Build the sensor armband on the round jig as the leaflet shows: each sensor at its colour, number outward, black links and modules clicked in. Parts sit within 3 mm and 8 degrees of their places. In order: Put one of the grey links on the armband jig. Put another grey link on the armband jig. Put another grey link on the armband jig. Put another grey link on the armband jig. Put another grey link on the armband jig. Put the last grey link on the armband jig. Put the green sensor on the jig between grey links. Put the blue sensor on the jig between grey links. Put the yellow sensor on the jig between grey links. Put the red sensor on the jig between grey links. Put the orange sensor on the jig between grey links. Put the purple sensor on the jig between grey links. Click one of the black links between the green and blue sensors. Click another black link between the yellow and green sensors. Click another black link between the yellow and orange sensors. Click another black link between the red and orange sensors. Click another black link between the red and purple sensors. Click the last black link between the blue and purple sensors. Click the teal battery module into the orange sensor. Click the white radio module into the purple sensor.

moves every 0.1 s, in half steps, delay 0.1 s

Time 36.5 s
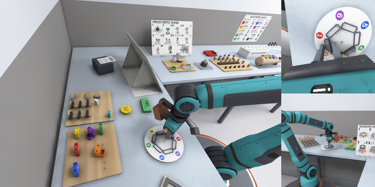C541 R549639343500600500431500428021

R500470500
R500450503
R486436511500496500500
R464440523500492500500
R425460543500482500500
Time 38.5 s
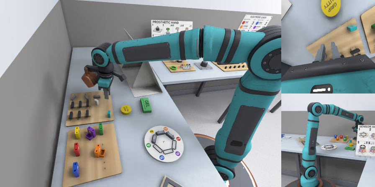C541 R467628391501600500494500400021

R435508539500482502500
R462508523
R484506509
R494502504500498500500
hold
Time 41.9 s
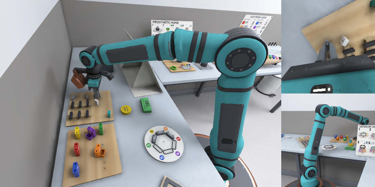C541 R454635398500600500506500400011

R592448420500526500500
R603462407500530500500
R611478401500532500500
R615488398498534500500
R618494395498534500500
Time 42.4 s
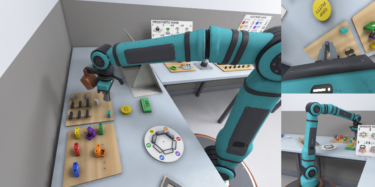C541 R473626380500600501486501401011

R620496396498534500500
R618496396500534498500
R618496395499536498500
R618498393499536498500
R619498393498536501500
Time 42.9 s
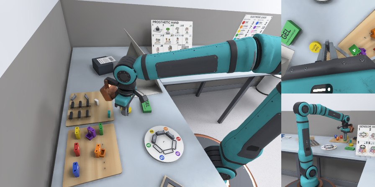C541 R497626359500600501461501408011

R617500396498534501500
R615502400498532501500
R610510403499532498500
R605518408499530498500
R589530421499526498500
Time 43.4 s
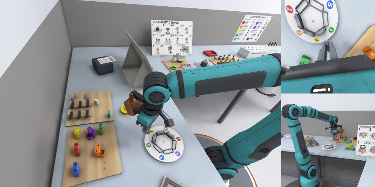C541 R521627337500600501440500420011

R571538438497520500500
R544538462497512500500
R522530480
R507518493500502500500
R501510499
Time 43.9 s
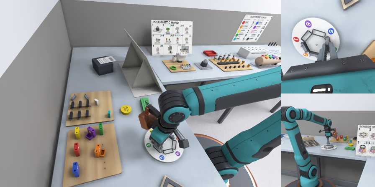C541 R533634327500600500431500428011

hold
R501500501
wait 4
R501500501
hold
hold
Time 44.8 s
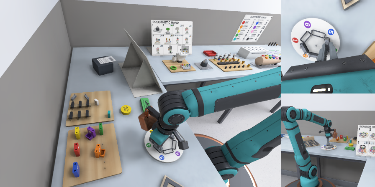C541 R533636327500600500431500428011

R501498501
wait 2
R501506501
R501514501
R503520500
R503518500
R503512500
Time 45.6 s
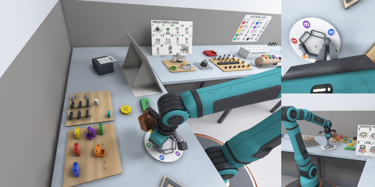C541 R533638327500600500431500428011

hold
hold
R501500501500500500515
R501498501500500500510
hold
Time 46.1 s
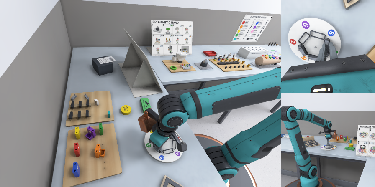C541 R533639327500600500431500428021

R501492501
R501470501
R500448503
R491430508
R477430519500502500500
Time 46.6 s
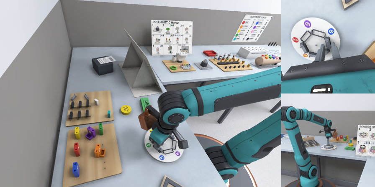C541 R533634327500600500431500428021

R443448541
R411470566500504500500
R387490585
R376498594500504500500
R372500596500504500500
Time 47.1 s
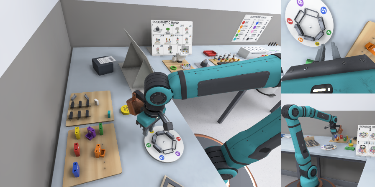C541 R518626338500600500429500429021

R373500596
R373498597501504501500
R374498595501504501500
R373498597
R372500596501504501500
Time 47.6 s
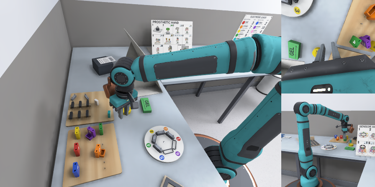C541 R491626358500600499427500431021

R373500594501504501500
R374500593
R375498594501504501500
R376500592501504501500
R380502591
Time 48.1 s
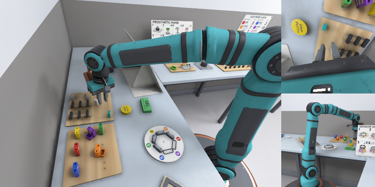C541 R464626378501600499426500433021

R386506583501504501500
R400510574
R418514561
R446514541502502501500
R470514522
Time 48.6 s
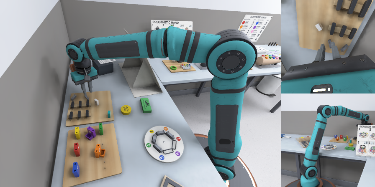C541 R441628395500600500424500435021

R489510509
hold
R499502502
hold
hold
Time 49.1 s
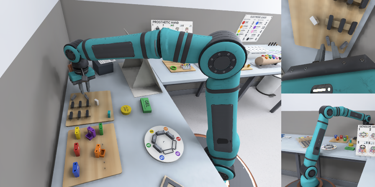C541 R439630397500600500424500435021

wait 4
R504496498
hold
hold
R503516497
R504536498
R503548500500502500500
R503540500
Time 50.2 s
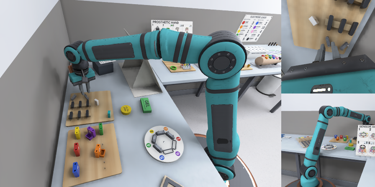C541 R439633396500600500424500435021

R503526500
hold
R501502498
R501498498500500500479
hold
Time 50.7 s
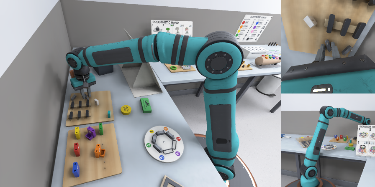C541 R439639397500600500423500436021

hold
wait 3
R503490500
R509472495500498500500
R520450488500494500500
R548436467500484500500
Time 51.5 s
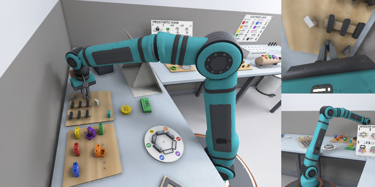C541 R439638396501600500423500436011

R579434447500476500500
R608448427500468500500
R621464417500462500500
R628480411500460500500
R631488410500458500500
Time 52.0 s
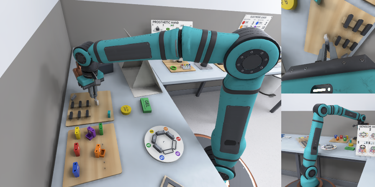C541 R455627386500600500436500424011

R635494407500458500500
R638496407499458498500
R638498408499458498500
R637498406497458499500
R637498407498458501500
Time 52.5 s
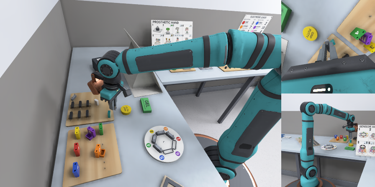C541 R483626366500600501462501408011

R637496406498458501500
R636496407499458498500
R636496408500458498500
R636498407500458498500
R637500406498458500500
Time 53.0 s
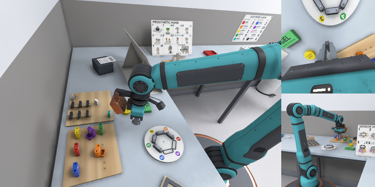C541 R511626347500600501492501400011

R634504407498458500500
R628510413498460500500
R606528429498466498500
R580542446498476498500
R548546468498486498500
